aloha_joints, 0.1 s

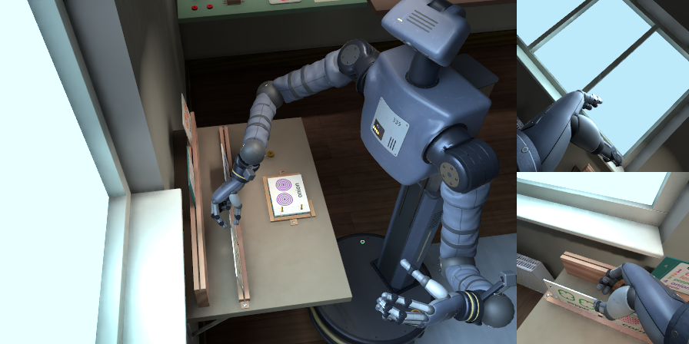R joints 44 37 -57 109 30 -70 88, 575 -88 165, 5 48 -88, 95 -30 -11, 17, tips 15 31 125, 23 63 125, 6 63 125, -10 40 66, -21 39 60. L joints -3 12 62 128 104 -70 36, 391 380 443, 48 -87 13, -83 -50 -26, 96, tips 15 12 123, 21 -106 124, 4 -106 125, -13 -107 122, -28 -104 102. Torso joints 784. Camera 826 687 1313, -27 -60 -75, -90 43 -2
[-0.047, 0.218, 1.075, 2.227, 1.815, -1.220, 0.636, 1.00, 0.015, 0.012, 0.123, 0.021, -0.106, 0.124, 0.004, -0.106, 0.125, -0.013, -0.107, 0.122, -0.028, -0.104, 0.102, 0.763, 0.653, -0.995, 1.904, 0.530, -1.219, 1.541, 0.18, 0.015, 0.031, 0.125, 0.023, 0.063, 0.125, 0.006, 0.063, 0.125, -0.010, 0.040, 0.066, -0.021, 0.039, 0.060, 0.784]

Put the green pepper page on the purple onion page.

[-0.047, 0.218, 1.075, 2.227, 1.815, -1.219, 0.636, 1.00, 0.015, 0.012, 0.123, 0.021, -0.106, 0.124, 0.004, -0.106, 0.125, -0.013, -0.107, 0.122, -0.028, -0.104, 0.102, 0.754, 0.646, -0.998, 1.893, 0.519, -1.210, 1.543, 0.18, 0.015, 0.031, 0.125, 0.023, 0.063, 0.125, 0.006, 0.063, 0.125, -0.010, 0.040, 0.066, -0.021, 0.039, 0.060, 0.784]
